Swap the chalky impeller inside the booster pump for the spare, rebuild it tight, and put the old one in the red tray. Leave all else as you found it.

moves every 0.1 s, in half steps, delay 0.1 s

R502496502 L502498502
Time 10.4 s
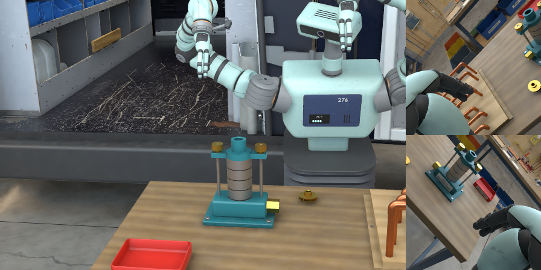C519 R494601688500600500487500401080t513490603i518589604m503590605e480599769 L588578649500600500513500599080t513510603i518411604m503410605e658568679

B502498500
B508493499
B516486498
R496502496 L496500496 B525480497
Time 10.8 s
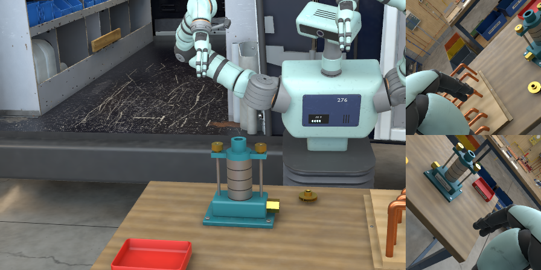C519 R492601687500600500486500401080t513490603i518589604m503590605e478599768 L586578648500600500513500599080t513510603i518411604m503410605e656568678

B532474496
B537468495
B542464495
B546461494
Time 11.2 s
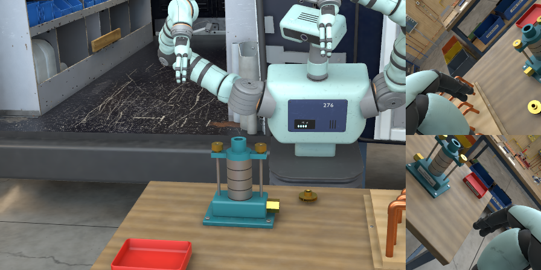C519 R476601674500600500485500401080t513490603i518589604m503590605e465599757 L570578634500600500515500599080t513510603i518411604m503410605e642568665

B548459493
B550458494
B550459494
B548460494
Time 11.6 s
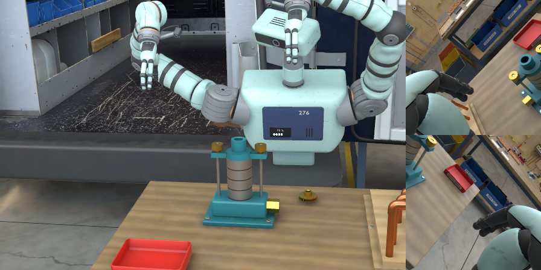C519 R453602657500600500483500401080t513490603i518589604m503590605e444599741 L545578616500600500517500599080t513510603i518411604m503410605e619568646

L506496505 B544462494
B540466495
B535470496
B529475496
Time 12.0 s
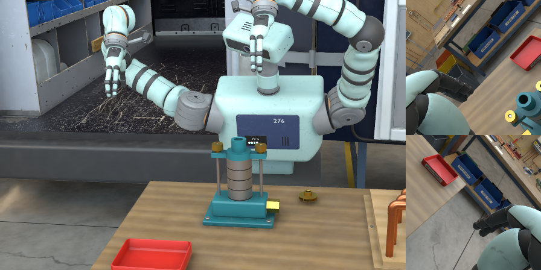C519 R430602642500600500481500402080t513490603i518589604m503590605e421599724 L522578598500600500518500598080t513510603i518411604m503410605e594568625

B522482497
B514489498
hold
hold
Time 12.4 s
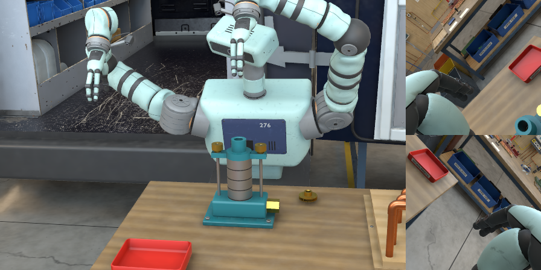C519 R423602637500600500481500402080t513490603i518589604m503590605e414599720 L514579592500600500519500598080t513510603i518411604m503410605e587568619

hold
hold
hold
hold
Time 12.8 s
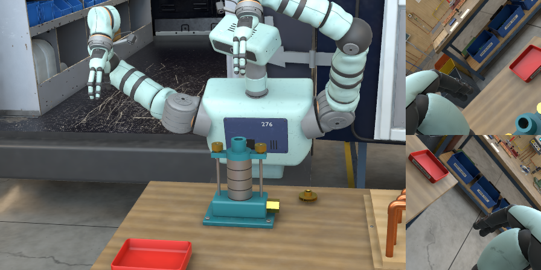C519 R424601638500600500481500402080t513490603i518589604m503590605e414599720 L516578594500600500519500598080t513510603i518411604m503410605e587568619

hold
hold
hold
R504490504e506488505 L504490504e500492504
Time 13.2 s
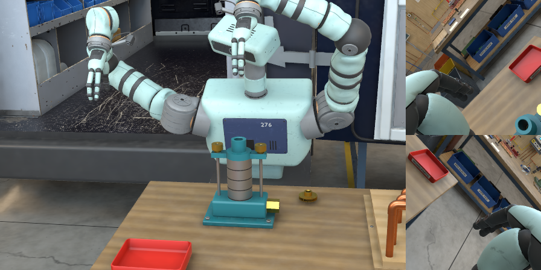C519 R424601637500600500481500402080t513490603i518589604m503590605e414599719 L515578593500600500519500598080t513510603i518411604m503410605e587568619

R502480504e515466515 L502480504e502476516
R503468506498500500500e518450520 L503466508498500500500e504460522
R503456508e514440519 L505456511e504452522
R503448506e511434513 L505450507e502448522
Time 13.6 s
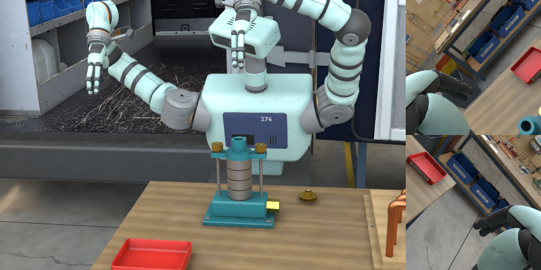C519 R424596638500600499481500402080t513490603i518589604m503590605e417593723 L515573594500600499519501598080t513510603i518411604m503410605e587562623

R504444502e509432507 L504444502e498448522
R502452500e503440506 L502452500e498454516
R502460500e499448506 L502460498e501458510
R502460500498500502500e497450506 L502460500e501458510
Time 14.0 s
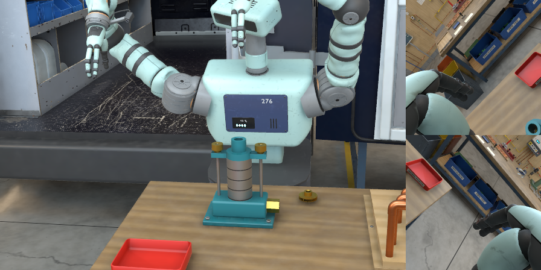C519 R424584639500600500481500402080t513490603i518589604m503590605e420575726 L515561595500600499519501598080t513510603i518411604m503410605e587548629

R502456500e498448504 L502458502e501458512
R504456502e498448502 L504456502498500502500e499456512
R504456502500500500500e498450502 L504458500e499460510
R502458500e496452500 L502462500e497462508
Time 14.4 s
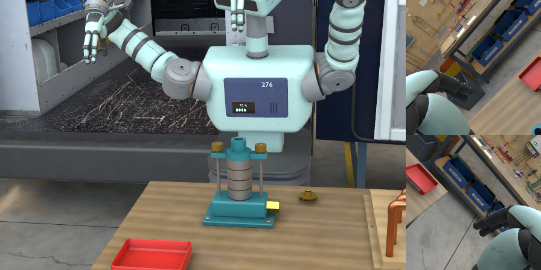C519 R424576639500600499481499402080t513490603i518589604m503590605e420566728 L515552595500600499519501598080t513510603i518411604m503410605e587540632

R502460498e496454500 L502462498e495462508
R502460500e496454500 L502458500e495462510
R502458500e496456500 L504458500e495462510
R504462502e496458500 L504464500500500500500e497464508
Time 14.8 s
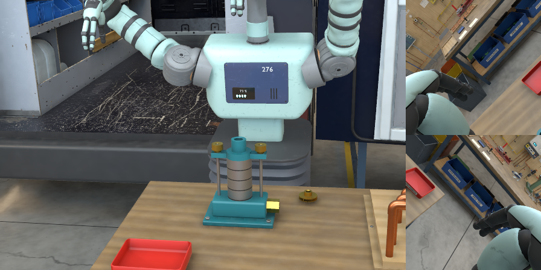C519 R424567638500600499481499402080t513490603i518589604m503590605e419556728 L515544595500600499519501598080t513510603i518411604m503410605e587531634

R504460500500500500500e496458500 L504462500e495464506
R502458500e498456498 L502460500e495464506
R502462500e498456500 L502462500e495464506
R502460498e500456500 L504462498502500500500e495464506
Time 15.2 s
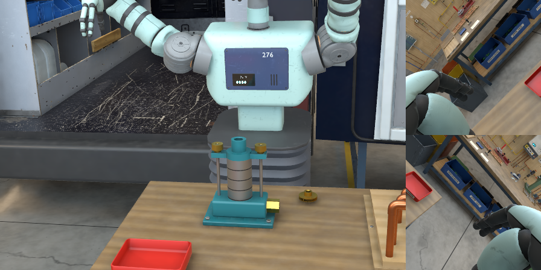C519 R424559638500600500481500402080t513490603i518589604m503590605e419546728 L515536594500600499519501598080t513510603i518411604m503410605e586523636

R502462498500500500500e500454500 L504462498e495464506
R502470500e500458502 L502470498e498466502
R504480500e500468502 L502482500e500476498
Re500482500 L502492500e500490496
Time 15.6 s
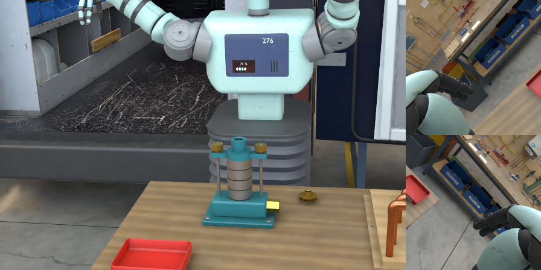C519 R424552638500600500481500402080t513490603i518589604m503590605e419536729 L515529594500600500519500598080t513510603i518411604m503410605e586515637

R502496500500500500500
hold
hold
hold
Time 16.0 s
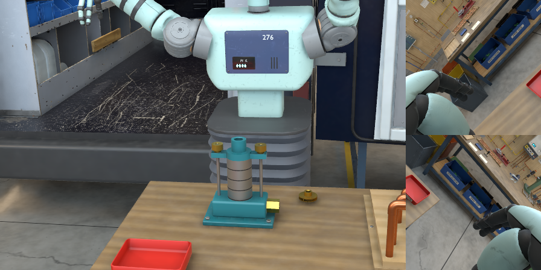C519 R424552637500600500481500402080t513490603i518589604m503590605e419533729 L515529593500600500519500598080t513510603i518411604m503410605e586513637

hold
R502500502
R494512495500502498500e485516488 L504496502
R485532485501502494500e468536477
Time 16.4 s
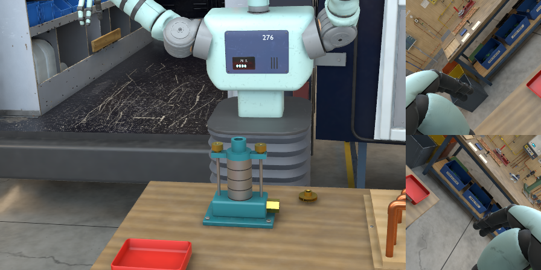C519 R423553637500600500480500402080t513490603i518589604m503590605e419534729 L515529593500600500519500598080t513510603i518411604m503410605e586513637

R479554470503502492500e453554463
R484574456505502490500e447570447
R500590442505502490500e447584428
R525596426505498494500e455588409
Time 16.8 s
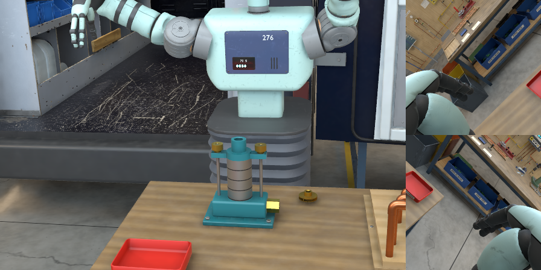C519 R420568629508600503479505402080t513490603i518589604m503590605e410545721 L515529593500600500519500598080t513510603i518411604m503410605e586514637

R553596413504494498500e466592392
R581590408502490502500e486584376
R605580410497486506500
R618564419495484508500
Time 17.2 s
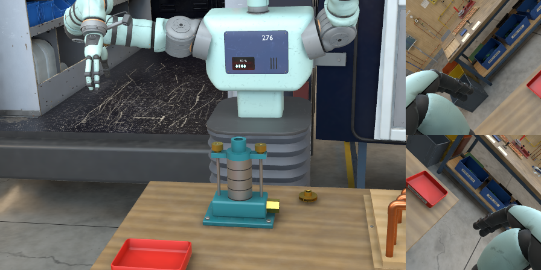C519 R432590609508599507485508402080t513490603i518589604m503590605e403565697 L515529593500600500519500598080t513510603i518411604m503410605e586513637

R621546434493484507500
R614530449491486509500
R594518467489488507500
R564510482492490503500
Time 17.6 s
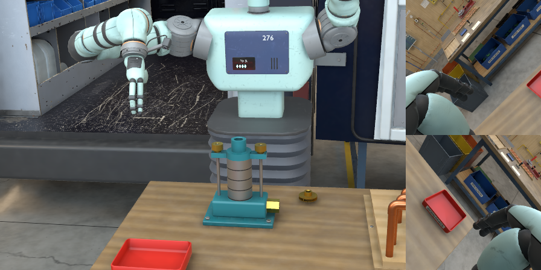C519 R460600594501600502497502400080t513490603i518589604m503590605e411577669 L515529593500600500519500598080t513510603i518411604m503410605e586513637

R533502493
hold
hold
hold
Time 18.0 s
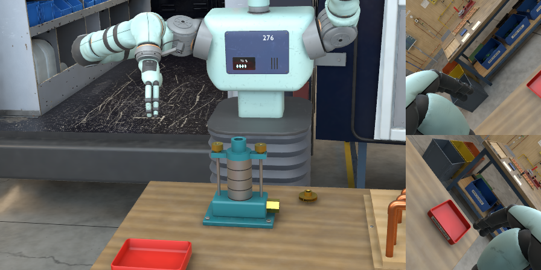C519 R463601593500600500499500400080t513490603i518589604m503590605e412578666 L515529593500600500519500598080t513510603i518411604m503410605e586513637

R502496502500500502500
hold
Li499500500m500510501
Li497500500m500537490
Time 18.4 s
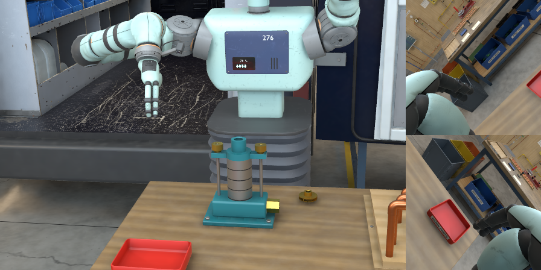C519 R463601593500600500499500400080t513490603i518589604m503590605e412578666 L515529593500600500519500598080t513510603i518411604m503411605e586513637

Li496500500m501550470
Li496500500m502538462
Lm502518469
hold
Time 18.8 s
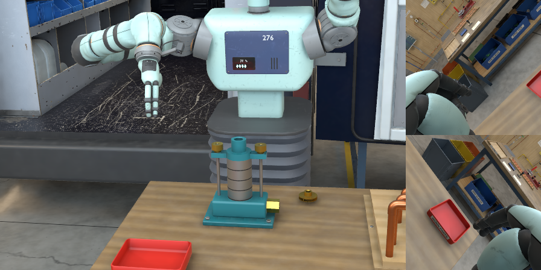C519 R463601593500600500499500400080t513490603i518589604m503590605e412578666 L515529593500600500519500598062t513510603i514411604m505461574e586513637

Lm500502494
Lm500501496
hold
Ri499500500m500490501
Ri497500500m500463490
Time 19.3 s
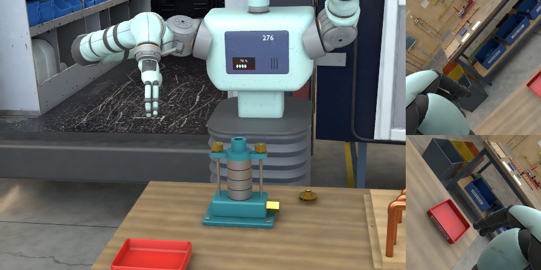C519 R463601593500600500499500400080t513490603i518589604m503590605e412578666 L515529593500600500519500598060t513511603i513412604m505464563e586513637

Ri496500500m501450470
Ri496500500m502461461
Rm502482469
hold
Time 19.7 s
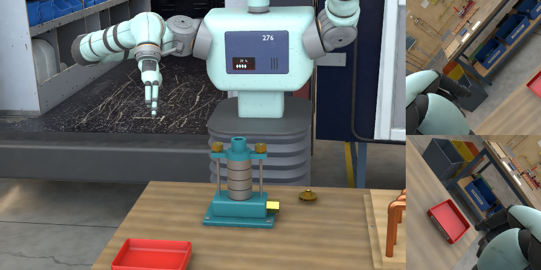C519 R463601593500600500499500400063t513490603i514589604m504541580e412578666 L515529593500600500519500598060t513511603i513412604m505464563e586513637

Rm500498494
Rm500499496
R508498501500502500500t500505501i500495501m500500497 L506506501500506500500t500495501i500505501
R516500500500506500500t500510501i500489501 L508524499500520500500t500490501i500511501
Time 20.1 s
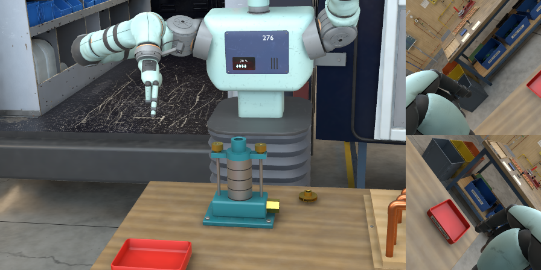C519 R463601593500600500498500400060t513490603i513587604m505536563e413578666 L515529593500600500520500598060t513510603i513413604m505464563e587514636

R524504496500510500500t500512501i500488501 L509540495500530500500t500488501i500512501
R526504497500512500500t500513500i500491499 L511546493500534500500t500487500i500509499
R524504496498512500500t500512500i500492499 L513548493502534500500t500488500i500508499
R524504498498512500500t500512500i500490500 L511548495502536500500t500488500i500510500
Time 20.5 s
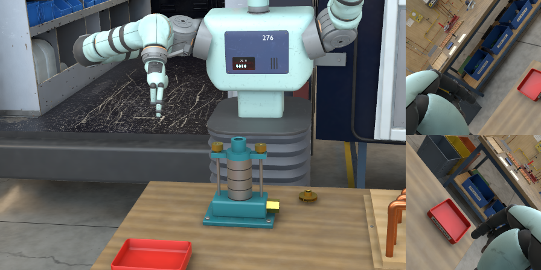C519 R467602592500600500492500400041t513502605i513574606m505537562e415577663 L516537592501600500538500592041t513498605i513426606m505464563e593519631

R524504500500510500500t500506500i500495500 L508548499500536502500t500494500i500505500
R522504498500510500500t501521497i501480497m500500498 L508550497500536502500t501479497i501520497m500500498
R522506498500512500500t500501500i500497500m499500500 L509548495500536500500t500499500i500503500m500499500
R524504498500512500500t500499500i500499500m500500501 L509548495500536500500t500501500i500502500
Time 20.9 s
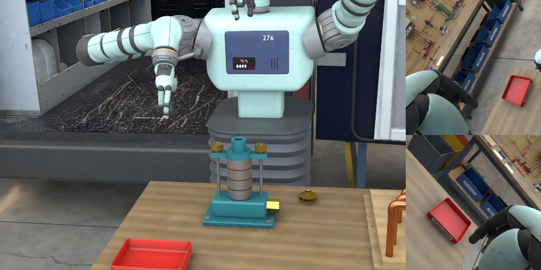C519 R473604591500600500482500402016t513519604i513559605m505537561e419576658 L518550590500600500565500576016t513481604i513441605m505464562e603532622

R524504498500512500500t499494501i499506501m500500501 L509550495502536500500t499506501i499494501m500500501
R524504498500512500500 L509550495502534500500
R522504498500510500500 L509548495500534500500
R522504498500510500500 L509548495500536500500i500499500
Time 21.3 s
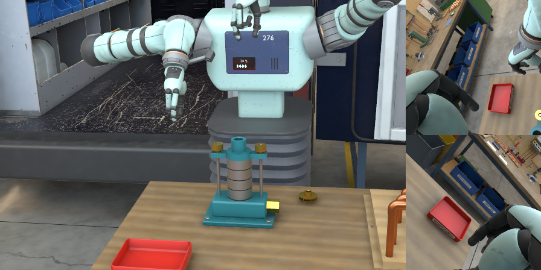C519 R478606590500600500473500404023t513514605i513563605m505537562e423575653 L519562589500600500583500556023t513486605i513437605m505463563e607543616

R522504498500512500500 L508550497500536500500
R522504498500512502500 L506548497500536500500
R524506498500510500500 L507548495500536500500
R522504498500510500500 L509548495500536500500
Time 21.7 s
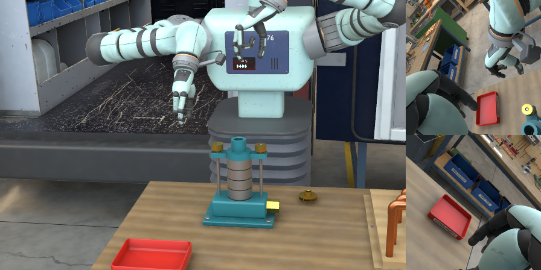C519 R482607589500600500466500406023t512514605i513563605m505537562e426574650 L521572587500600500594500533023t512486605i513437605m505463563e609552614

R522504498500512500500 L509550495500536500500
R522504500498512500500 L506550497502536500500
R522504498498510500500 L506548497500536500500
R522506498500510500500 L507548495500536500500
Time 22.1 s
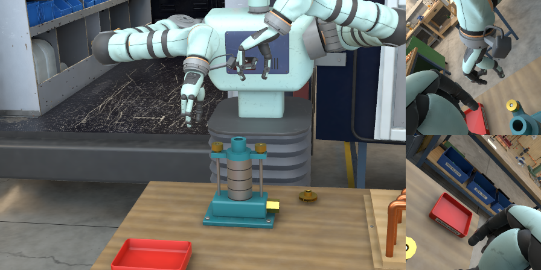C519 R487609588500600500458500409023t512514605i513563605m505537562e431573646 L522584586500600500600500506023t512486605i513436605m505463563e609563611

R522504500500512500500 L507548495500536500500
R522504498500512500500 L506548497500534500500
R522504498500512500500 L506548497500534500500
R524504500500510500500 L506548497498536500500
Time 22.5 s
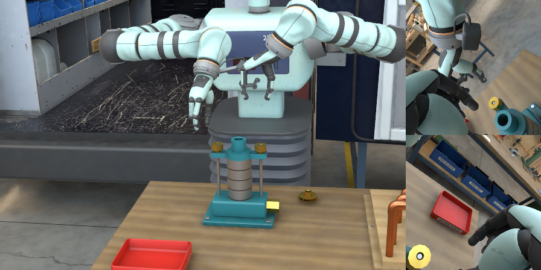C519 R492611587500600500450500413023t512514605i513563605m505537562e437571642 L524595584500600500598500478023t512486605i513436605m505463563e607572609

R522504498500510500500e530504483 L507548495498536500500
R522504498500512500500 L507548495500536498500
R522506500498512500500 L506548497500534498500
R520506500498510500500 L506544497500532500500
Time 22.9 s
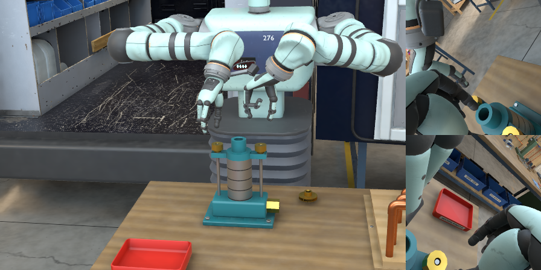C519 R497613587500600500442500418023t512514605i513563605m505537562e443570639 L525607582500600500588500452023t512486605i513436605m505463563e602580609

R516502500500508500500 L504532498498524500500
R510498501 L502512500498510500500
hold
L500496504
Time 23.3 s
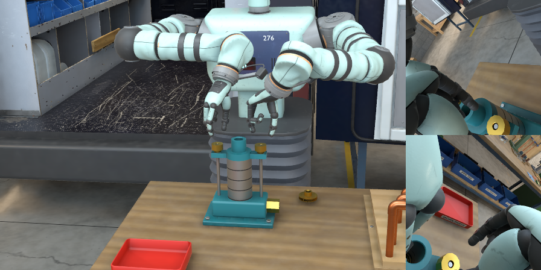C519 R500614586500600500438500422023t512514605i513563605m505537562e447569637 L526614581500600500578500437023t512486605i513436605m505463563e598583609

hold
hold
hold
R500496504 L500494504
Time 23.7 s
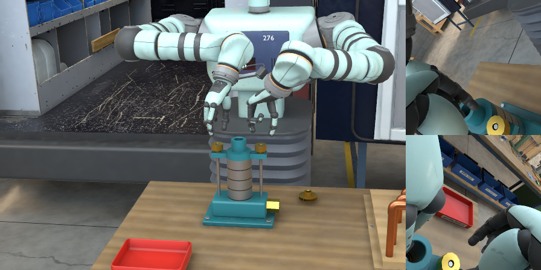C519 R500614586500600500438500422023t512514605i513563605m505537562e447569637 L526614581500600500578500438023t512486605i513436605m505463563e598583609

hold
hold
hold
R500514504t500501500 L500516502t500499500i500501500
R500534504 L500534502
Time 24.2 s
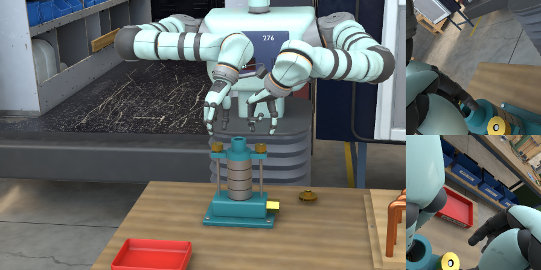C519 R500614586500600500438500422023t512514605i513563605m505537562e447569637 L526614582500600500578500438023t512486605i513436605m505463563e599583609

R500538502 L500538502
R500532502 L502532502t500499500
R500516502 L502518504
hold
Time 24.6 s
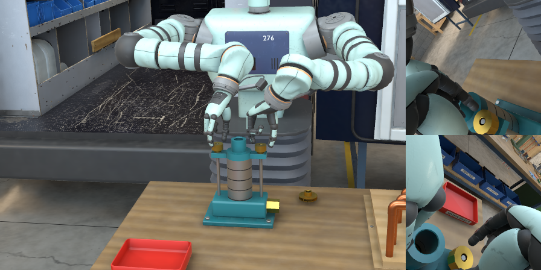C519 R500622586500600500438500422022t513515605i513563605m505537562e447574637 L526622581500600500578500438022t513485605i513437605m505463562e599588609

R502498504
hold
hold
hold
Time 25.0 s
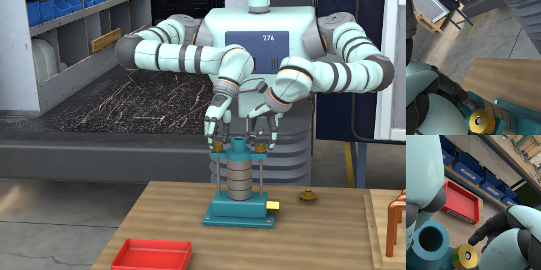C519 R500623586500600500438500422022t513515605i513563605m505537562e447574636 L526623582500600500578500438021t513484605i513437605m505463562e599589609

Rt500506500i500494500 Lt500494500i500506500
Rt500512500i500489500 Lt500489500i500511500
Rt501509499i501492499 Lt501491499i501508499m500500499
R500496502500498500500t502519494i503482494m500500497 L500496502500498500500t502483494i503518494m500500497
Rt503528488i505471487 Lt503474489i505527488
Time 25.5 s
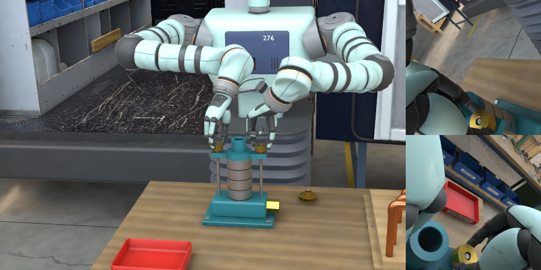C519 R500623586500600500438500422013t513522605i513558606m505537562e447574636 L526623582500600500578500438012t513478605i513442606m505463562e599589609

R500496504500498500500t503531486i505469485 L502496502500498500500m500500497
R500496504500496500500t503531486i505468485m500500497 L502496502500496500500t502473488i505528487m500500497
R500496502500486500500 L500496500500486500500t502472487i506529486
R500496504500458500500m500500497 L500496500498456500500m500500497
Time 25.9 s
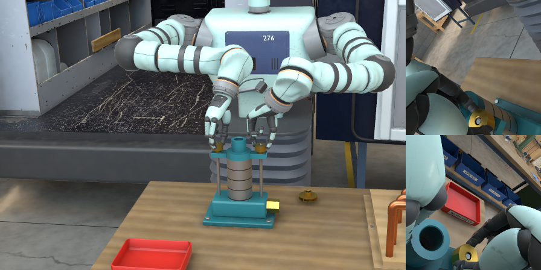C519 R500623586500600500441500419010t514524604i513556605m505537558e447575637 L526623582500600501580501440010t514476604i512443605m505463558e599589609

R500496504500436500500m500500497e451556527 L502496502498434500500
R498496502498452500500 L502494502500454500500
R498496502 L500494500500482500500t501474488i505530486m500500498
Rt501531485m500500498
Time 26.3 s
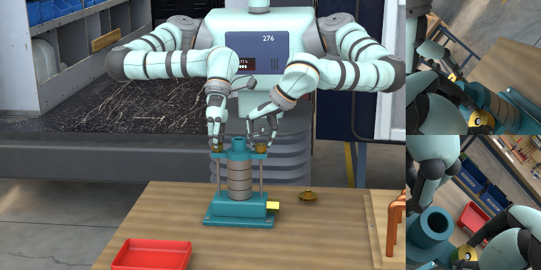C519 R500623586500600499471499404010t515524604i513556605m505537555e439583641 L526623582500600500595500470009t514475603i512443605m506463556e608590611

hold
R500496502500494500500t500530486i505470485m500501498 L502496500500494500500i504529487m500499498
R500496502502460500500t500528488i505471487 L502496500500460500500t501476490i503527489
R500496502502424498500t500527488i505472487 L502496500500424500500t501477491i503526489
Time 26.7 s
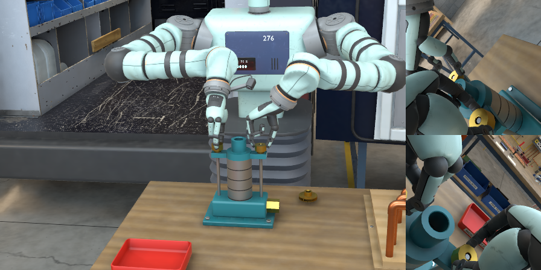C519 R500623586500600500477500403010t514524604i513556605m505537553e439583641 L526623582500600500597500478010t514475603i514442605m506463553e608590611

R500496502500408498500t500527489i504473488 L502496500500410500500t501478491i504525490
R500496502498406500500t500526489 L502496498500406500500
R500496500498406500500i505474489 L502496498498406500500t501479492
R500496500500406500500t500525490 L504496498498406500500i504524491
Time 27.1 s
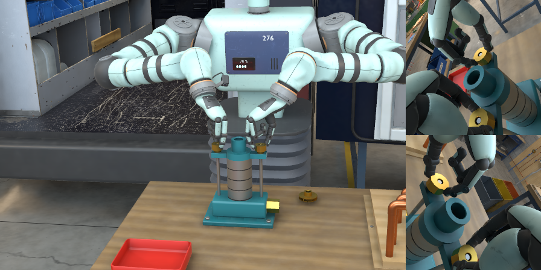C519 R500623587500600500544500410011t514524604i513556605m505538553e430590648 L525623582501600501590499544010t514475603i513442605m506462553e617585612

R500496500500406500500 L504496498500404500500
R500496498500406498500e525518486 L504496498500404500500
R502496498500406498500 L506496499498404500500
R502496498500404500500 L506496499498404500500
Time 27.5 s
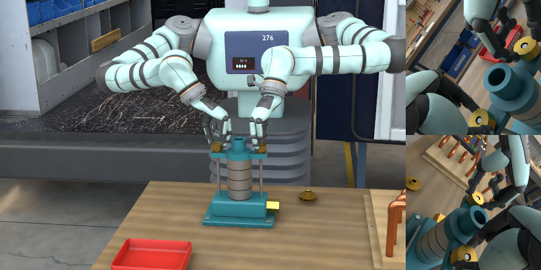C519 R500623587500600500592500461011t515523604i512556605m505538553e431594648 L525623582500600501538499592011t515476604i513442605m506462553e611578610

R504496498500406500500 L506496501498406500500t499480492
R504496498500412500500 L508496501498412498500
R504496498500444500500t497525490i504475490 L508496501498444498500
hold
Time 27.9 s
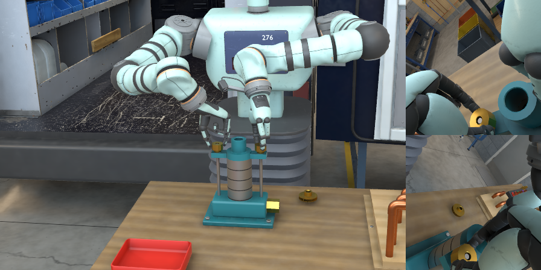C519 R500623587501600500597499526011t516523604i512556605m505538553e443592641 L525623582500600500474500597011t515476604i513443605m506462553e595569608

hold
R508496503 Lt499478492i504522491
R506496503t506524491 L506496503t498478492
Rt509524491i494478490
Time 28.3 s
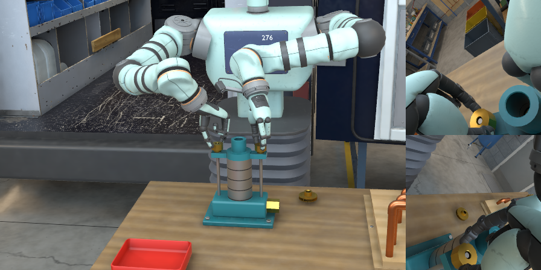C519 R499623586500600501596499529008t506525603i523553605m505538553e445591639 L525623582500600500471500596011t514477604i515444605m506462553e593567608

Rt511524491 Lt500478492i500521492
hold
Rt510525490i499476489
hold
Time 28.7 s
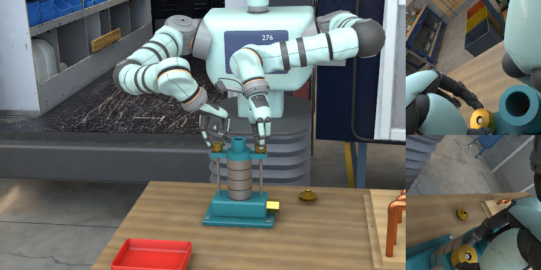C519 R499623587500600501596499530011t512524604i516556605m505538553e445591639 L525623582500600500470500596011t512477604i518444605m506462553e593567608

Lt504478492
Rt500525490i504476490
R504496500500502500500t499517495i503484495 L506496503500502500500t502485496i498515495
R504496502500506500500t499504499i499496499 L506496503500506500500t500496499i499503499
